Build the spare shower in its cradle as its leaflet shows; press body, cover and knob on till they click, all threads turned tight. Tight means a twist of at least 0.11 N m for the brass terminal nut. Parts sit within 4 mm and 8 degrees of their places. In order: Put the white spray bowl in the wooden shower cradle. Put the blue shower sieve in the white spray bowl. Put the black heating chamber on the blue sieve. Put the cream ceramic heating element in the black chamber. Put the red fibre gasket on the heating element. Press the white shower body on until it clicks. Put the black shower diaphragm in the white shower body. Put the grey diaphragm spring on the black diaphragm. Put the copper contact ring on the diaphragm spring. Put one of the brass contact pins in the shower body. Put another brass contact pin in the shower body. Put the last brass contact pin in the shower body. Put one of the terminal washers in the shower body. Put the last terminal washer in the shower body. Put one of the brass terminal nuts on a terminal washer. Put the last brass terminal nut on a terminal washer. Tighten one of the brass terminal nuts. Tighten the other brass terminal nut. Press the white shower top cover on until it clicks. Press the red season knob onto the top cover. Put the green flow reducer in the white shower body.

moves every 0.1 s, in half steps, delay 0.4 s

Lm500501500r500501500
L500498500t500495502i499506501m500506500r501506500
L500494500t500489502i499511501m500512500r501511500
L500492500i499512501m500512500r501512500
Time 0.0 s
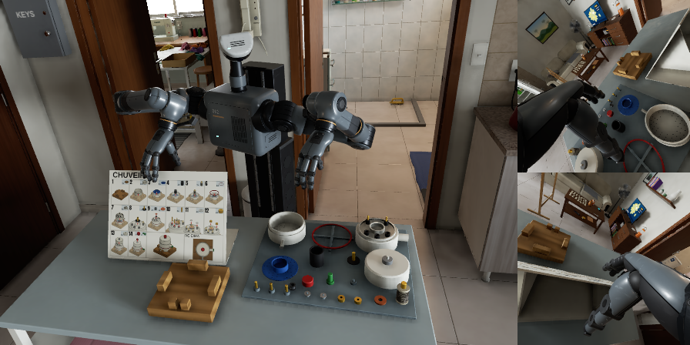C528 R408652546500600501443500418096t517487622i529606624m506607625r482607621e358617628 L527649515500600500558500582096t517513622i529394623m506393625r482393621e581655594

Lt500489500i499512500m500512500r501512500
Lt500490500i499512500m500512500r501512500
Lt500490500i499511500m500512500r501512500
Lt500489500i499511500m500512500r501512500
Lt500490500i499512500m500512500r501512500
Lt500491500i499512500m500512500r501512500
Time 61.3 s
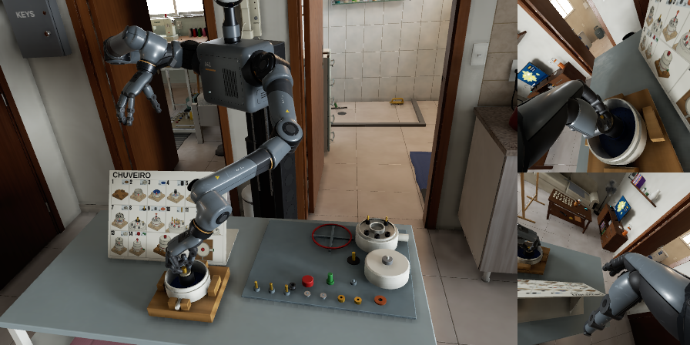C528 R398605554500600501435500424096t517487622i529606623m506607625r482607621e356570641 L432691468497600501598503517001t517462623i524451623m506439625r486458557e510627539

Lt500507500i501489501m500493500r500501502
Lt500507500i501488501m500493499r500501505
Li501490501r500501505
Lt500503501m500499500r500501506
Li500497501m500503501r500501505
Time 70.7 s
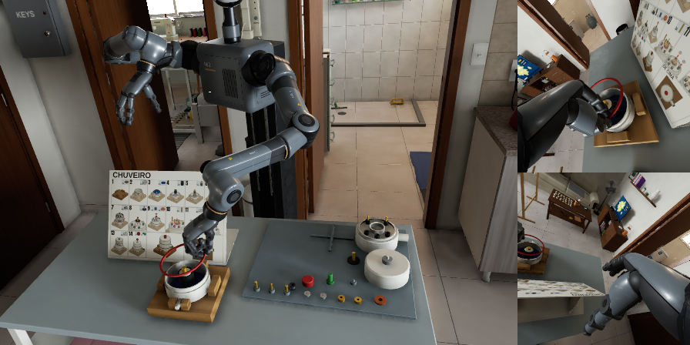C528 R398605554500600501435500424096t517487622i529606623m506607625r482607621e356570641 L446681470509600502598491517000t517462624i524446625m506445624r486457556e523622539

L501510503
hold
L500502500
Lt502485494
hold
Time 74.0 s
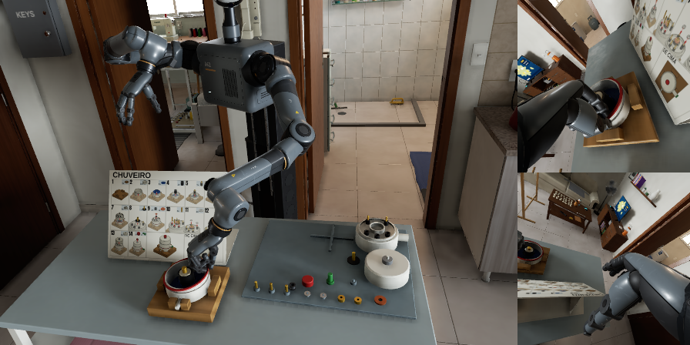C528 R398605554500600501435500424096t517487622i529606623m506607625r482607621e356570641 L447693470506600500598495517000t517462623i524446625m506445624r486457556e519630542

Lt500501500i500499500m500499500
Lt500501500i500499500m500498500
Lt500501500i500498500m500497500
Lt500502500i500497500m500497500
Lt500505499i501493499m500494500r500501503
Lt500504500i501495500r500502506
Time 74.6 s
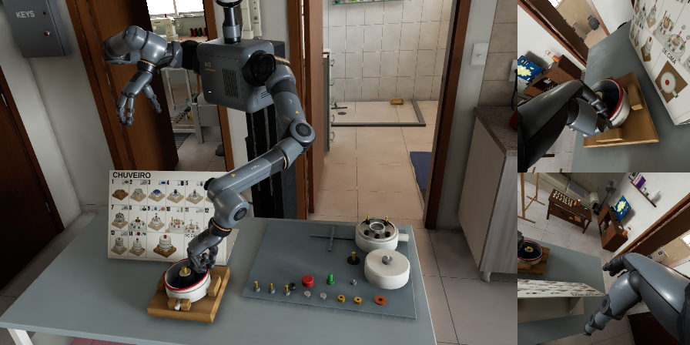C528 R398605554500600501435500424096t517487622i529606623m506607625r482607621e356570641 L447693470505600500598495517003t517464624i524445625m506445624r486457556e519630542

Lm500497501r500502507
Li500499500r500501506
Lr500501505
hold
hold
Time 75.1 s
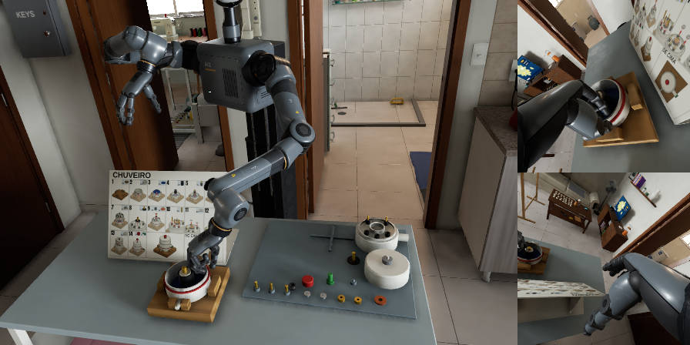C528 R398605554500600501435500424096t517487622i529606623m506607625r482607621e356570641 L447693470506600500598494517013t517468623i525439625m506439624r487458559e519630542

L502478501
L507454503
L530444510500502500500
L558448522500504500500
L585466531500504500500
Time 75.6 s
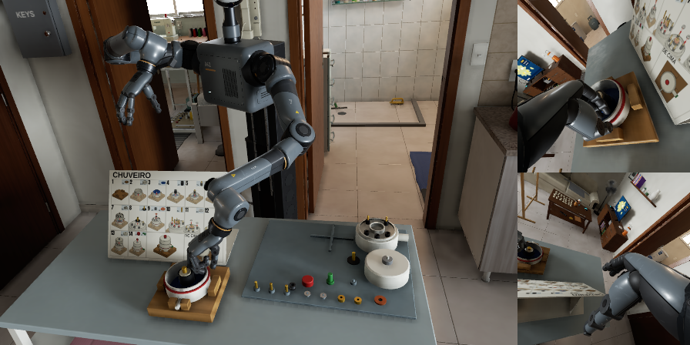C528 R398605554500600501435500424096t517487622i529606623m506607625r482607621e356570641 L447693470506600500598494517015t516469624i525438625m506438625r487460566e519630542

L600488535501506503500
L607500535501506503500
L607502535502506501500
L606500537502506501500
L606500537502506501500
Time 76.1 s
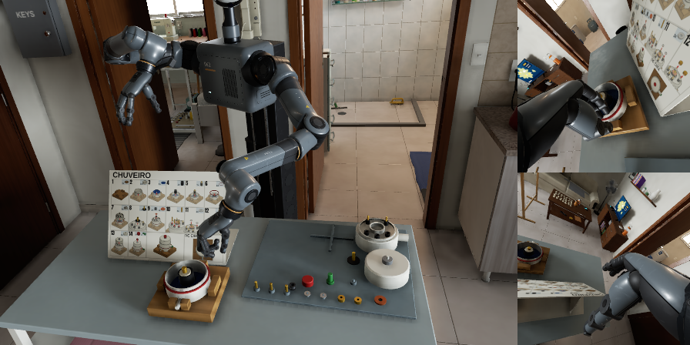C528 R398605554500600501435500424096t517487622i529606623m506607625r482607621e356570641 L459681474505600499599495515015t516469624i525438625m506438625r487460566e534626545

L608500538502506501500
L608500536502506501500
L607500535502506501500
L608502536503506499500
L607502535501506498500e536482549
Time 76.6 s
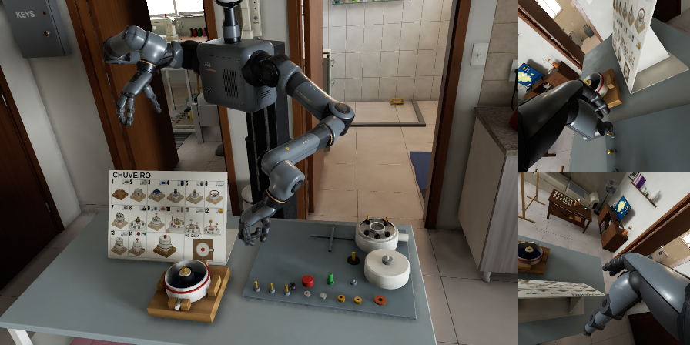C528 R398605554500600501435500424096t517487622i529606623m506607625r482607621e356570641 L487681483503600499599497510015t516469624i525438625m506438625r487460566e554621558

L608500536500506500500e532484548
L608500536502506501500e526488547
L606500537502506501500e520492541
L608502536502506501500e517492537
L608502536502506501500e514490534
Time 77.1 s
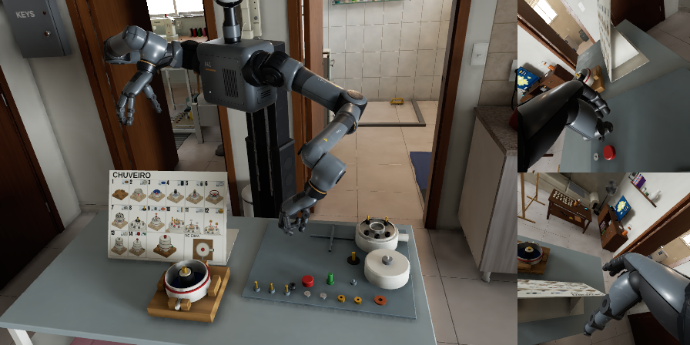C528 R398605554500600501435500424096t517487622i529606623m506607625r482607621e356570641 L516681492503600500600497505015t516469624i525438625m506438625r487460566e567617573

L607500535502506501500
L607500535500506500500
L607500535500506500500
L608500538502506501500
L602502536502506501500
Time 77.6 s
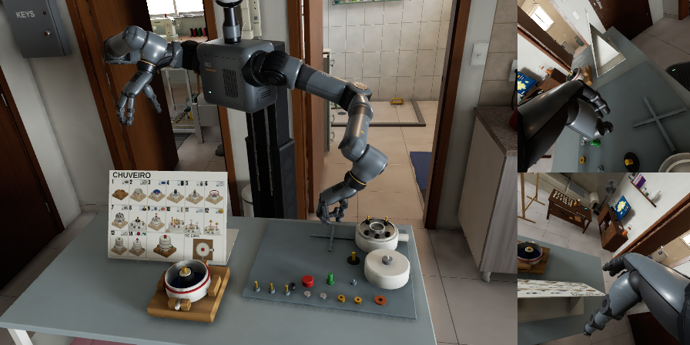C528 R398605554500600501435500424096t517487622i529606623m506607625r482607621e356570641 L545680502502600500600498499015t516469624i525438625m506438625r487460566e573614584

L595508531501506498500e501488492
L571524523501504498500
L544540514
L519542506
L504532502
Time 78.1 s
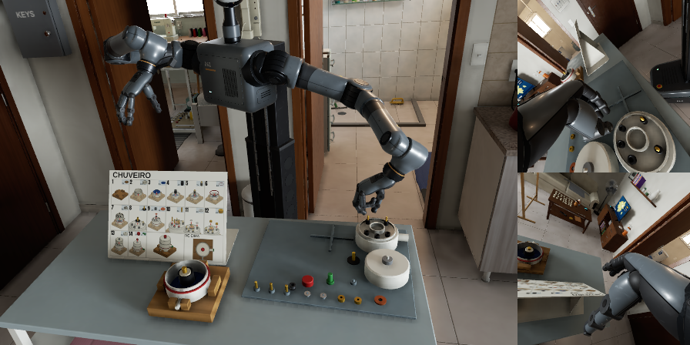C528 R398605554500600501435500424096t517487622i529606623m506607625r482607621e356570641 L574680512500600500600500493015t516469624i525438625m506438625r487460566e574613588

L500520500
L500510500
hold
hold
hold
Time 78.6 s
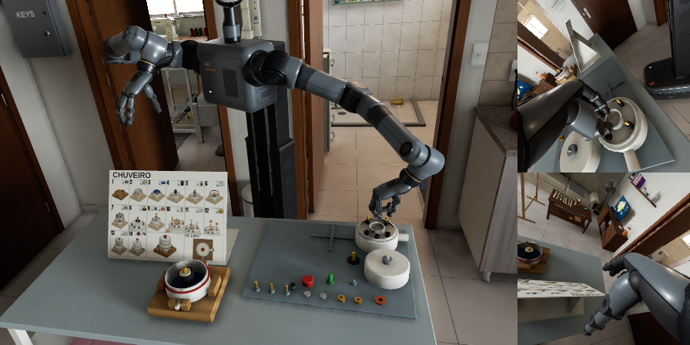C528 R398605554500600501435500424096t517487622i529606623m506607625r482607621e356570641 L585688515500600500600500491015t516469624i525438625m506438625r487460566e572615584

L499516502
L501530503
L502534501
L501532498
L498532499
